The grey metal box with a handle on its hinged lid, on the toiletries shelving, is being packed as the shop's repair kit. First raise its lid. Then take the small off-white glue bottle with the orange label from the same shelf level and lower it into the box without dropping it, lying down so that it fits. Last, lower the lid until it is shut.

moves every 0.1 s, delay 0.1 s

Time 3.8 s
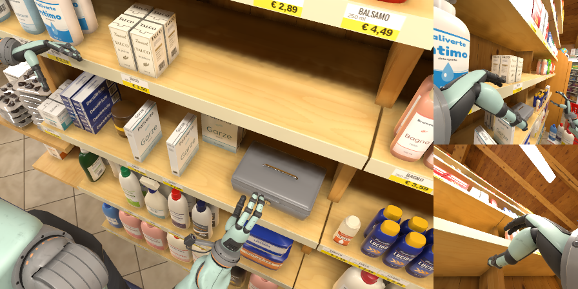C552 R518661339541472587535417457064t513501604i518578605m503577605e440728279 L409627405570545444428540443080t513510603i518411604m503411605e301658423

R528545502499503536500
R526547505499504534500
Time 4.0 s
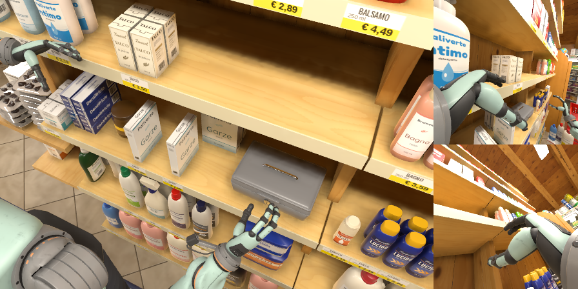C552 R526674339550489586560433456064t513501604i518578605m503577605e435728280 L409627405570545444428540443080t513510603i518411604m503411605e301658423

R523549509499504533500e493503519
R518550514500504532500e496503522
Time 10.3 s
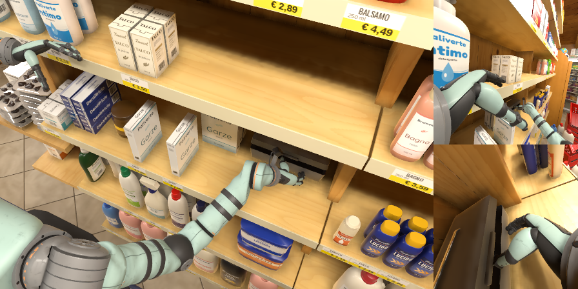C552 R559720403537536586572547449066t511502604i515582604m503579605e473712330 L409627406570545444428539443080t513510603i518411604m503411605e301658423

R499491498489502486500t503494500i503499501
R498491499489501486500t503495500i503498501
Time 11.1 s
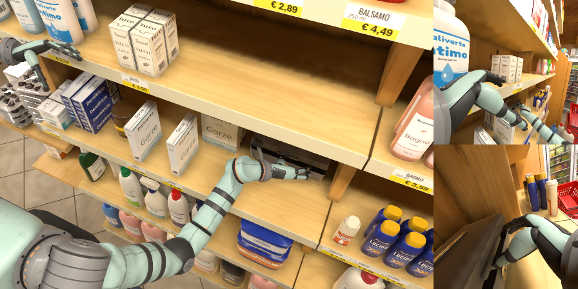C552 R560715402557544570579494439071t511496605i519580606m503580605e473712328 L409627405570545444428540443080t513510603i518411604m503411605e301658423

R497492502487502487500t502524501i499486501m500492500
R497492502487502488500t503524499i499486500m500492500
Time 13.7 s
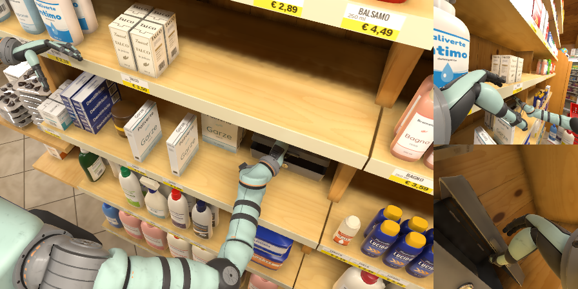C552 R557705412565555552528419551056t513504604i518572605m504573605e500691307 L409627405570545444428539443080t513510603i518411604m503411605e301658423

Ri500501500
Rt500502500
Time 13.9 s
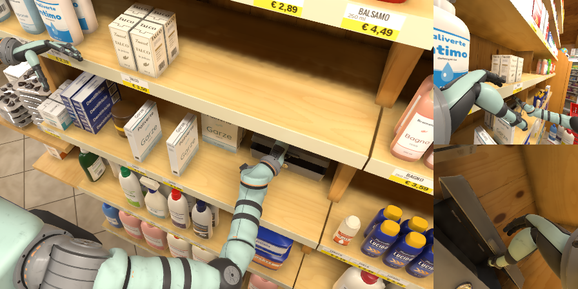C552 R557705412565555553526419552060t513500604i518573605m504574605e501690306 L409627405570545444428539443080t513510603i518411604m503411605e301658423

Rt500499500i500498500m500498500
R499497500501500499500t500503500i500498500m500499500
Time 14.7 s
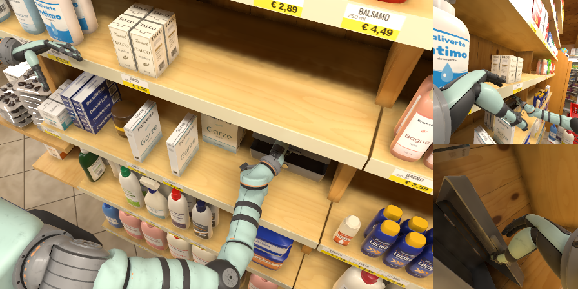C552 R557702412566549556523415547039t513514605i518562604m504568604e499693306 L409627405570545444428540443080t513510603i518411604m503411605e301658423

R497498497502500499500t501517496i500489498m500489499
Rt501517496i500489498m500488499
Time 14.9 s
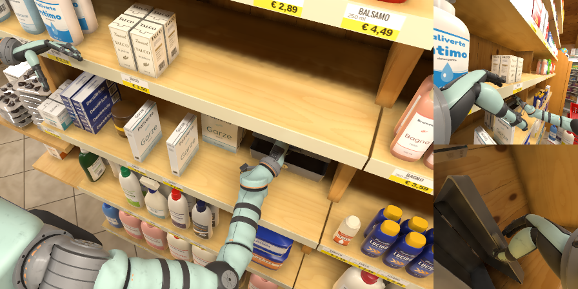C552 R557701411567548557523414546032t514518604i518559605m504566604e499693306 L409627405570545444428539443080t513510603i518411604m503411605e301658423

Rt501515496i500490498m500490499
Rt500511497
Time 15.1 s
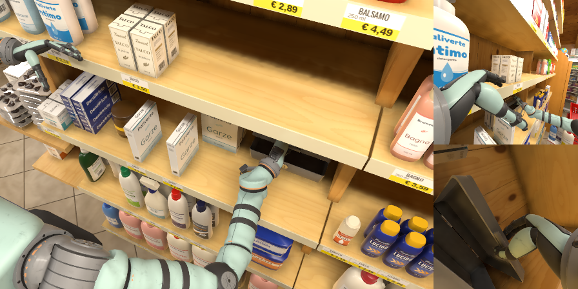C552 R557702411567547558523413545022t514523603i518556604m504558604e499694305 L409627405570545444428539443080t513510603i518411604m503411605e301658423

Rt500510498
Rt500514496i499488497m500496499
hold
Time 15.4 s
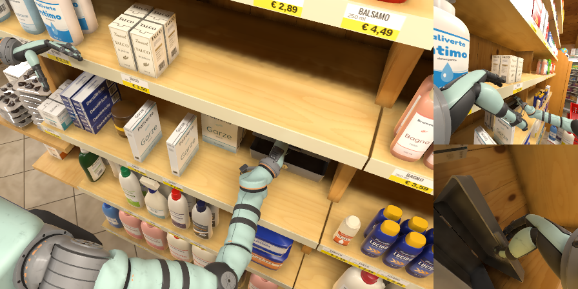C552 R557701411567547558522413544021t514522604i518556605m504556604e499694305 L409627405570545444428539443080t513510603i518411604m503411605e301658423

R494497492t501517495i499486496m500494499
R490496483
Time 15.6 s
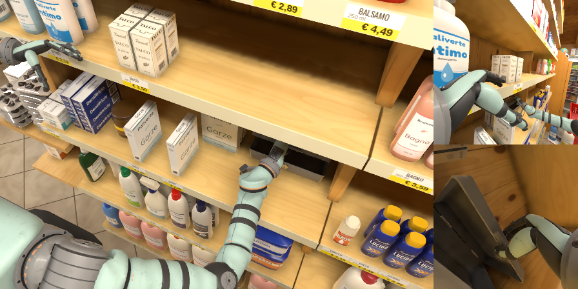C552 R556701411567547558522413544021t514522604i517556605m503556604e499694305 L409627405570545444428539443080t513510603i518411604m503411605e301658423

R485494472
R481494463499500501500e503494461
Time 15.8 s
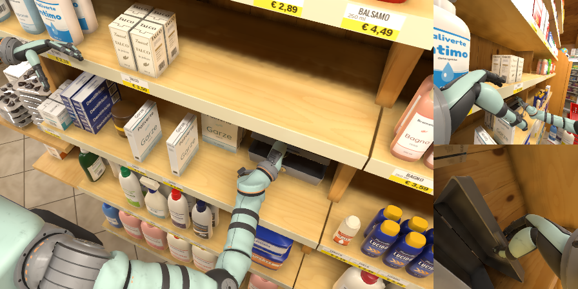C552 R554701407567547558522413545021t514522604i517555605m503555605e499695301 L409627406570545444428539443080t513510603i518411604m503411605e301658423

R479493458e502491458
R479493458498500500500e499490459
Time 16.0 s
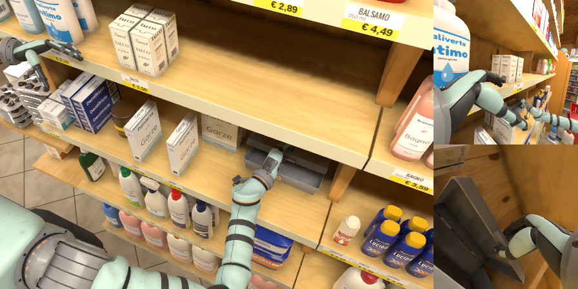C552 R550700398567548557523414545020t514522604i517555605m503555605e499694292 L409627406570545444428539443080t513510603i518411604m503411605e301658423

R479494460498500500500e497489460
R479494461e495488462
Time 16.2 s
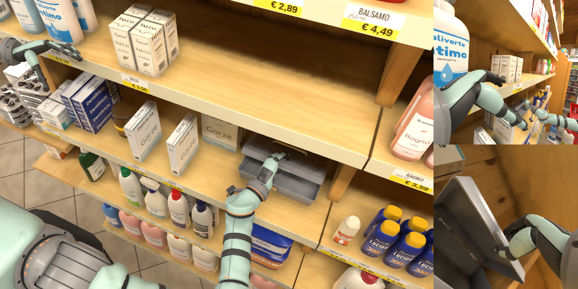C552 R545699389567548557523414546020t514522604i517554605m503554605e499692283 L409627405570545444428540443080t513510603i518411604m503411605e301658423

R482495468499501501500
R486495476
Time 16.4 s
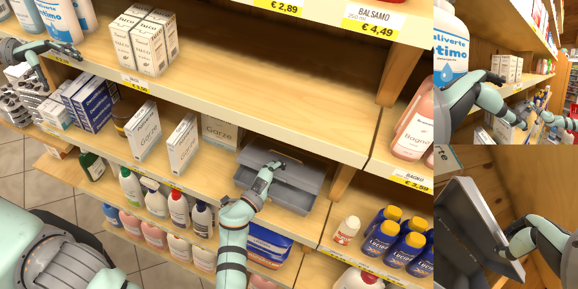C552 R541698381567549557523414546019t514522604i517554605m503554604e497689274 L409627405570545444428539443080t513510603i518411604m503411605e301658423

R492497486
R496497494
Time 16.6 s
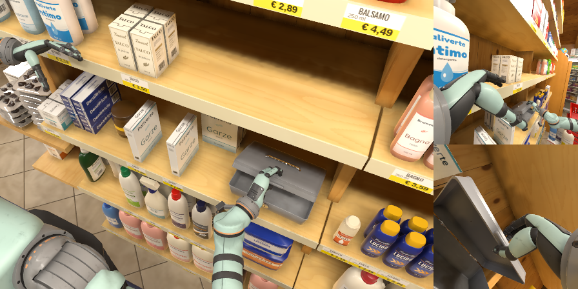C552 R539698377567549556524415547019t514522604i517554605m503554604e496688268 L409627405570545444428539443080t513510603i518411604m503411605e301658423

hold
Rt499516495
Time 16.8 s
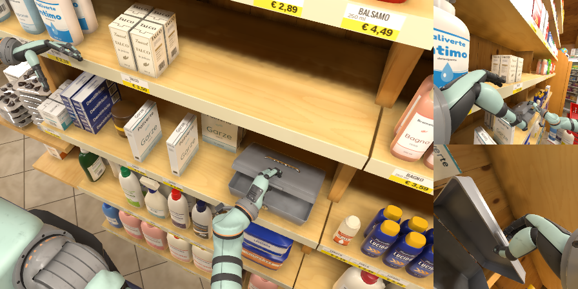C552 R539698376567549556524415547019t514522604i517554605m503554605e495687267 L409627405570545444428539443080t513510603i518411604m503411605e301658423

R499497499
R500493502497500501500
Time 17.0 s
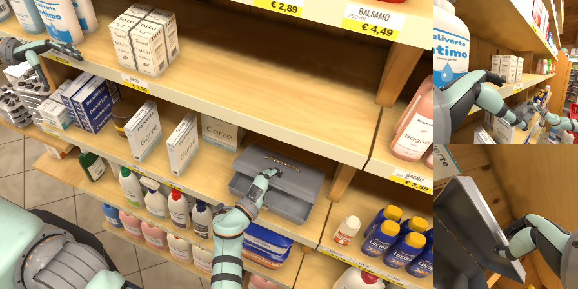C552 R539698376567549556524415547019t514523604i517554605m503554605e495687267 L409627405570545444428539443080t513510603i518411604m503411605e301658423

R503487507495500503500
R507479514492499505500
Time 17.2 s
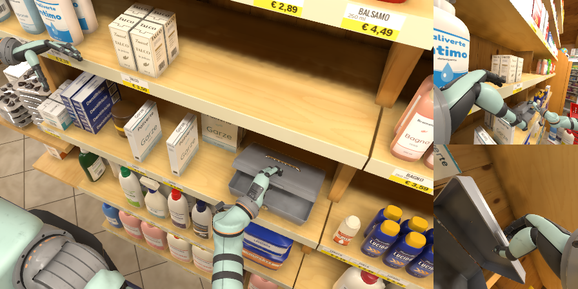C552 R539696377566551555524416549019t514523603i517554605m503554604e496686268 L409627405570545444428540443080t513510603i518411604m503411605e301658423

R510473521489498507500t500513497i500489497e525455521
R512473526487498509500t500505499i500496499m500499500e524451527
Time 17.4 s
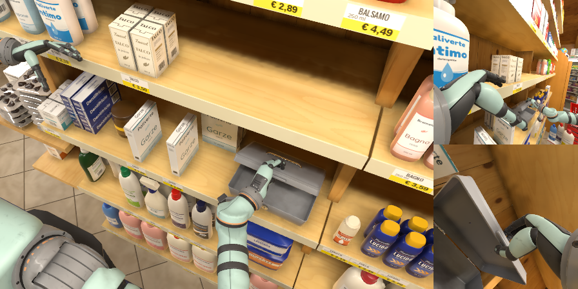C552 R541692381564557552527420554016t513524603i517553605m503553604e500681271 L409627405570545444428540443080t513510603i518411604m503411605e301658423

R514476529487497510500t500498500i500502500m500501500e519455531
R516480532490496510500t501496500i500503500m500502500
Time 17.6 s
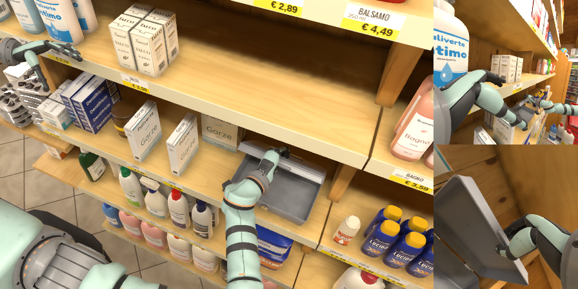C552 R544687387559566547531428562015t513525603i517553605m503553604e506670276 L409627405570545444428540443080t513510603i518411604m503411605e301658423

R517483533492497508500t501498500i500501500m500501500
R516488533495497507500t500499500i500501500m500501500
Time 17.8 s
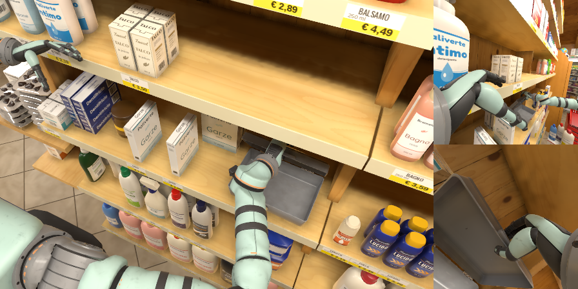C552 R548684394553573543534435568019t513522603i517554605m503554604e509663284 L409627405570545444428539443080t513510603i518411604m503411605e301658423

R515494532497497505500t500498500i500503500m500503500
R514499531499498503500t500491501i500510501m500510501
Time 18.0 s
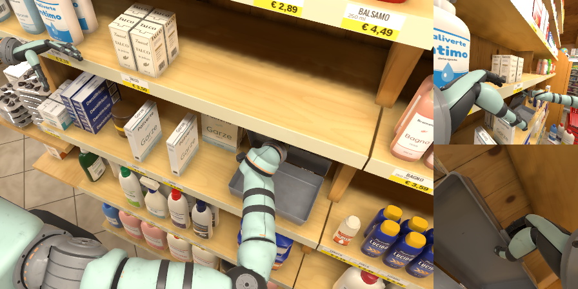C552 R553682404547578542536440571021t513522603i517555604m503555604e510661295 L409627406570545444428539443080t513510603i518411604m503411605e301658423

R513503529500498503500t500496501i500504501m500504501
R512507528t500492501i500507500m500507500
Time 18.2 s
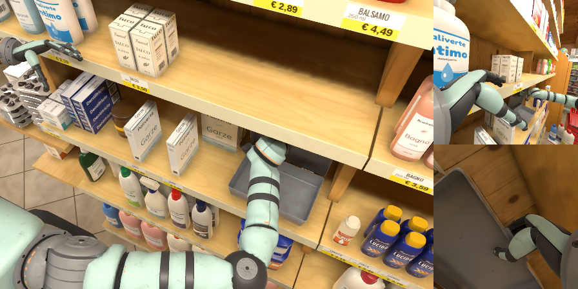C552 R556682409546579542536441572030t513518604i517560605m503560605e511661299 L409627405570545444428539443080t513510603i518411604m503411605e301658423

R511508526t499493501i500507500m500507500
R508507520t499495500
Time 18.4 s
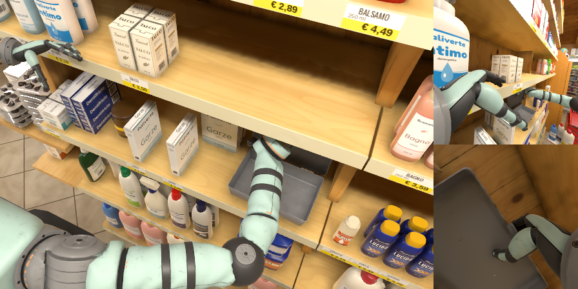C552 R559685416544579542536441572038t513513604i517564605m503564605e510663310 L409627405570545444428539443080t513510603i518411604m503411605e301658423

R504504513
R500502506t500499500
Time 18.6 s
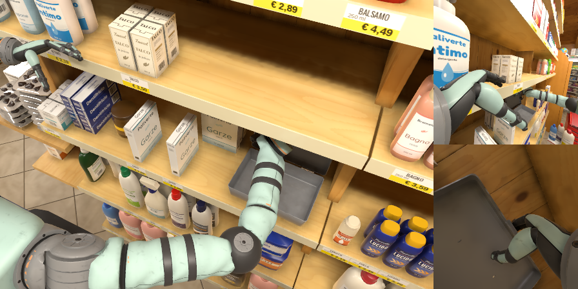C552 R561686419544579542536441572044t513511604i517567605m503567605e509664313 L409627406570545444428539443080t513510603i518411604m503411605e301658423

hold
hold
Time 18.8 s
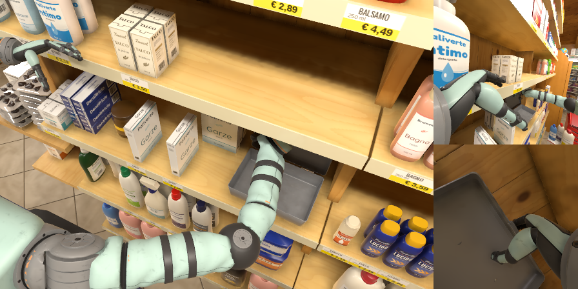C552 R561686420544579542536441572045t513511604i517568605m503568605e509664315 L409627405570545444428539443080t513510603i518411604m503411605e301658423

hold
hold
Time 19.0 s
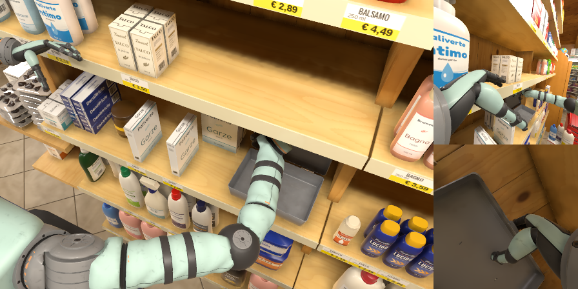C552 R561686420544579542536441572045t513510604i517568605m503568605e509665315 L409627405570545444428540443080t513510603i518411604m503411605e301658423

hold
hold
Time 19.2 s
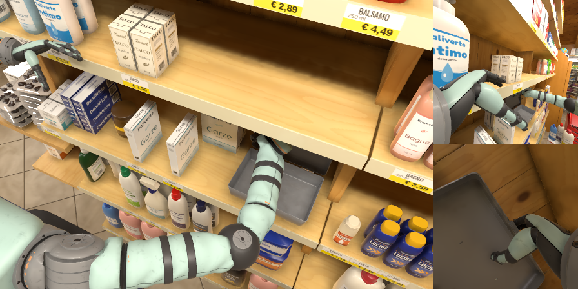C552 R561687420544579542536441572045t513510604i517568605m503568605e509665315 L409627405570545444428539443080t513510603i518411604m503411605e301658423

hold
R499498499
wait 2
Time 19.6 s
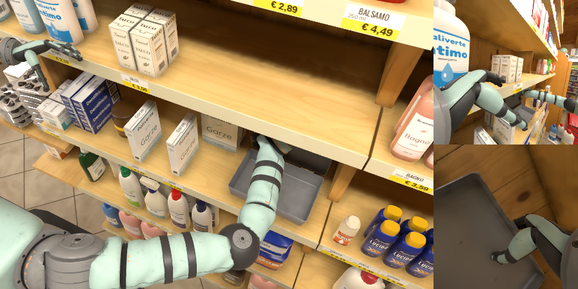C552 R561687420544579542536441572045t513510604i517568605m503568605e509665315 L409627405570545444428540443080t513510603i518411604m503411605e301658423

R499494500i501501500m500501500
R499488501t500499500i501502500m500502500
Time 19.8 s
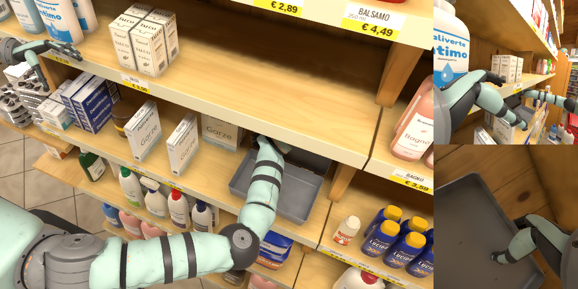C552 R561686420544579542536441572045t513510604i517568605m503568605e509665315 L409627405570545444428540443080t513510603i518411604m503411605e301658423

R497482497501500499500
R494478489502500499500t500498500i500502500m500502500
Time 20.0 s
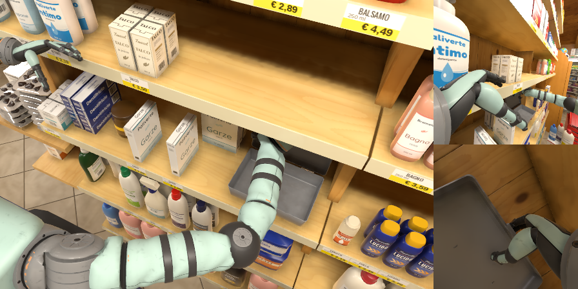C552 R561684421545579543536441572047t513510604i518569605m503569605e509664315 L409627405570545444428539443080t513510603i518411604m503411605e301658423

R489479477502500499500
R484482467502500498500t500498500i500502500m500502500e505488463
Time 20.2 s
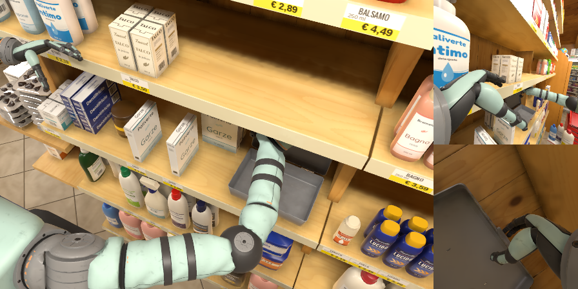C552 R559678416546577544536439571049t513509604i518570605m503570605e510661309 L409627406570545444428539443080t513510603i518411604m503411605e301658423

R484487461499501497500e503486460
R488494461495501496500t500498500e501482465
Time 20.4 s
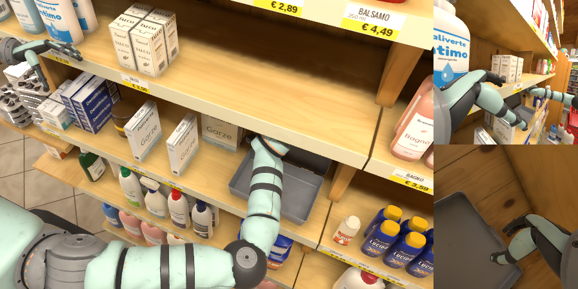C552 R556676410547576544535438570050t513508604i518571605m503571605e511660304 L409627405570545444428539443080t513510603i518411604m503411605e301658423

R494502463490501494500e499482470
R499509465487502493500i500501500m500501500e498483476
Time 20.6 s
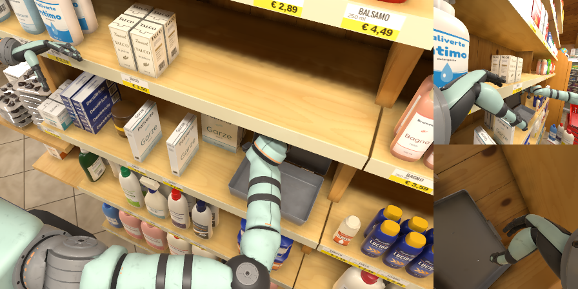C552 R554676399552577538532442574052t513507604i518571605m503572605e511654292 L409627405570545444428540443080t513510603i518411604m503411605e301658423

R501511465485502492500e497483479
R501512465484502492500t500499500i500501500m500501500e496484480
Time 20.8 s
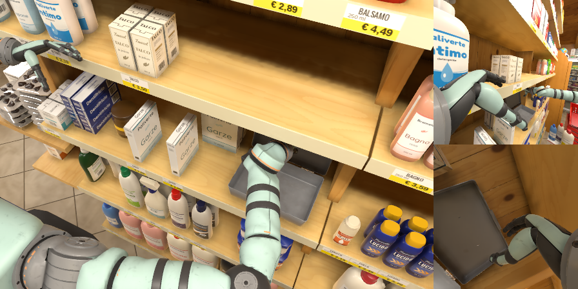C552 R555678393556577531531446578053t513507604i518572605m503572605e510652290 L409627405570545444428539443080t513510603i518411604m503411605e301658423

R501511465485502492500e495482481
R501512465485502492500t500499500i500501500m500501500
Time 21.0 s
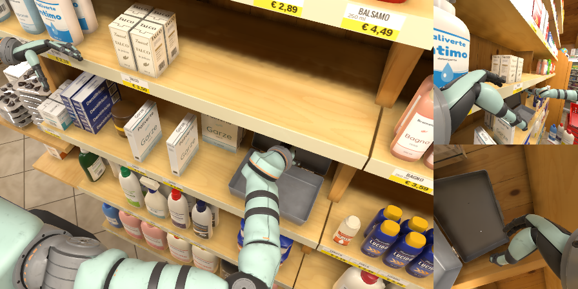C552 R555681385561577521529454584053t513506604i518572605m503572605e509648285 L409627405570545444428539443080t513510603i518411604m503411605e301658423

R501512465485502491500t500499500
R502511465485502491500
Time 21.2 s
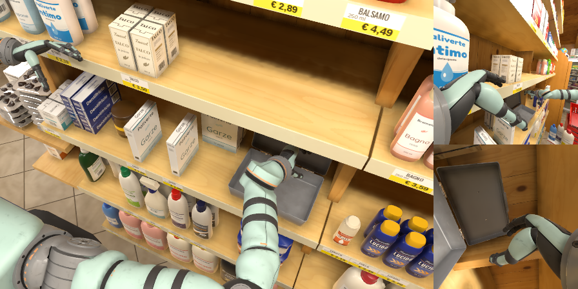C552 R556684377566574511527462588054t513506604i518573605m503573605e508644281 L409627405570545444428540443080t513510603i518411604m503411605e301658423

R504513467485503492500
R506516469485503492500
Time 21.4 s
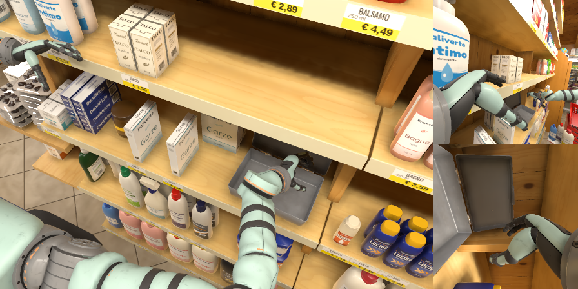C552 R557688367572569500526473593055t513506604i518573605m503573605e506640277 L409627405570545444428540443080t513510603i518411604m503411605e301658423

R511521472485503492500
R515525476485502492500
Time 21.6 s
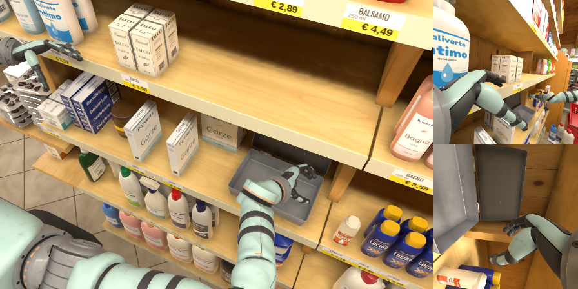C552 R559691362575565493527480594055t513506604i518573605m503573605e506639276 L409627405570545444428540443080t513510603i518411604m503411605e301658423

R517526479485502492500
R517524481487502492500
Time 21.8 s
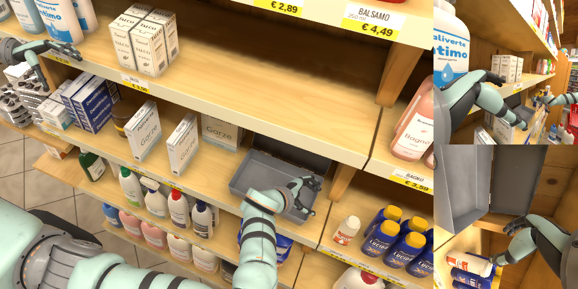C552 R563697357579559484527489596055t513506604i518573605m503573605e506641276 L409627405570545444428539443080t513510603i518411604m503411605e301658423

R513518486490502494500
R508511491494501496500
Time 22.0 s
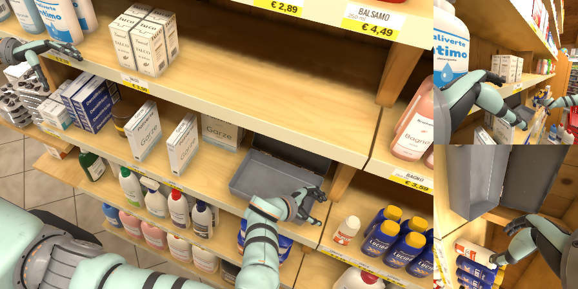C552 R568703352582552477528498596055t513506604i518573605m503573605e507645277 L409627405570545444428539443080t513510603i518411604m503411605e301658423

R502504495497501498500
hold
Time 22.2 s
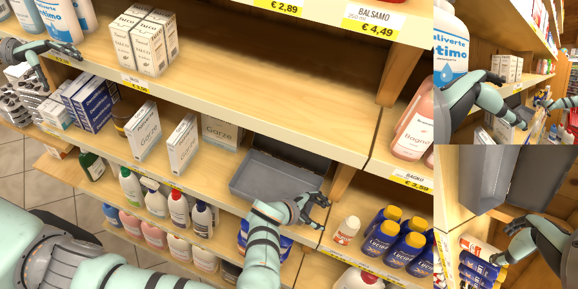C552 R569704351583550475529500596055t513506604i518573605m503573605e507646277 L409627405570545444428539443080t513510603i518411604m503411605e301658423

R498498500
hold
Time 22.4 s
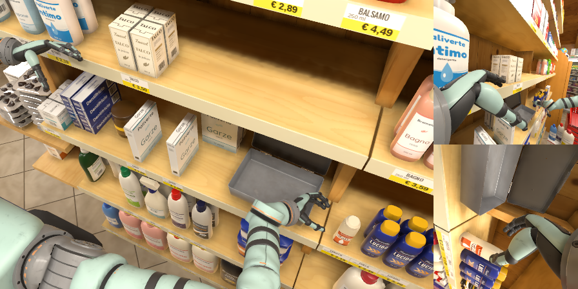C552 R569704351583550475529500596055t513506604i518573605m503573605e507646277 L409627405570545444428540443080t513510603i518411604m503411605e301658423

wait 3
R498497500
hold
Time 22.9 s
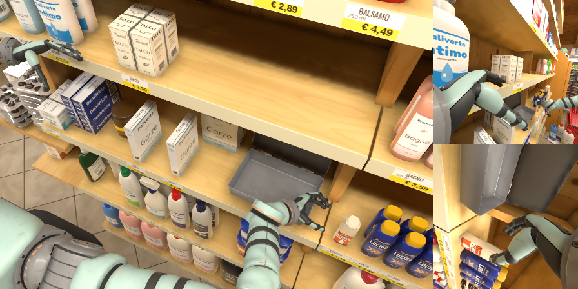C552 R569704351583550475529500596055t513506604i518573605m503573605e507647277 L409627405570545444428539443080t513510603i518411604m503411605e301658423

hold
R499498499
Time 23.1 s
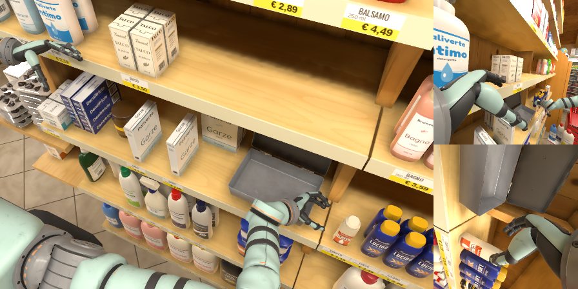C552 R568704351583550475529500596055t513506604i518573605m503573605e507647277 L409627405570545444428539443080t513510603i518411604m503411605e301658423

hold
R503502498
R510508497
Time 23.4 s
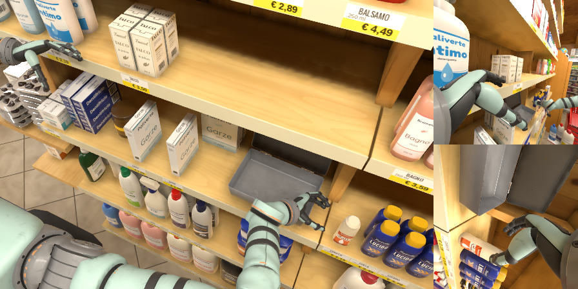C552 R569704351583550475529500596055t513506604i518573605m503573605e507646277 L409627405570545444428539443080t513510603i518411604m503411605e301658423

R518513495
R523518494
